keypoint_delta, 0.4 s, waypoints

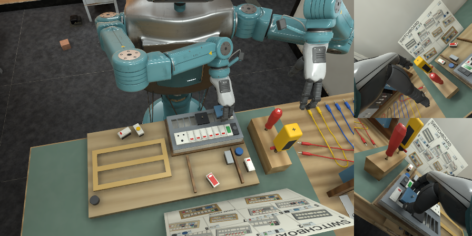R 161 744 482, 0 100 0, 19 0 -98, 40, tips 15 19 124, 21 73 125, 4 74 125. L 348 575 445, 0 100 0, -9 0 100, 96, tips 15 12 123, 21 -106 124, 4 -106 125. Camera 854, 0 86 52, 100 0 0

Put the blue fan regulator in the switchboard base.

R500502500503501487497501516t502523495i500485497m500493498 L500499500
